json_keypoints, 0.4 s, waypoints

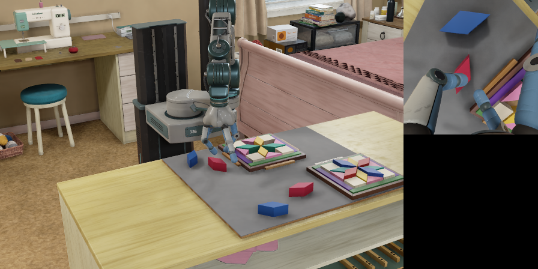R 441 -40 75, 0 1 -100, 12 99 1, 21, tips 0 -20 157, 124 0 138, 0 20 157, -124 0 138. Base. Camera 1927 -815 825, -83 40 -38, 44 90 -3
{"arm": {"points": [441.5, -41.2, 195.0, 438.6, -60.9, 74.9, 443.7, -20.0, 75.2], "thumb": [0.0, -19.9, 157.3], "index": [124.1, 0.0, 138.1], "middle": [0.0, 20.3, 157.3], "ring": [-124.2, 0.0, 137.9]}, "base": [0.0, 0.0, 0.000]}

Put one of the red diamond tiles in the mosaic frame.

{"arm": {"points": [446.8, -57.2, 195.0, 446.0, -77.5, 75.0, 448.6, -36.5, 75.1], "index": [124.6, 0.0, 138.1], "middle": [0.0, 20.2, 157.3], "ring": [-124.6, 0.0, 138.0]}, "base": [0.1, 0.0, 0.000]}
